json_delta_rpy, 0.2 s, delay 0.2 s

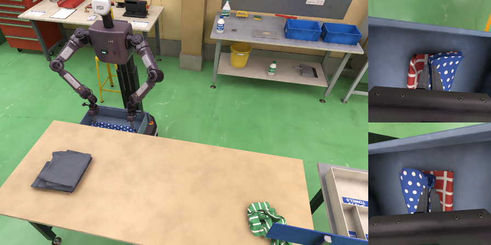R 376 -151 670, 33 0 -94, -94 0 -33, 4. L 374 190 671, 33 1 -94, 94 0 33, 4. Base. Camera 1706 882 2217, -68 -13 -72, -19 98 1

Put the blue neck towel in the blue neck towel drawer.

{"right": {"position": {"x": -7.9, "y": 0.3, "z": -9.5}, "rotation": {"roll": 0.0, "pitch": 1.5, "yaw": 0.0}, "grip": 0.00}, "left": {"position": {"x": -7.8, "y": 0.1, "z": -9.5}, "rotation": {"roll": 0.0, "pitch": 2.0, "yaw": 0.0}, "grip": 0.00}}
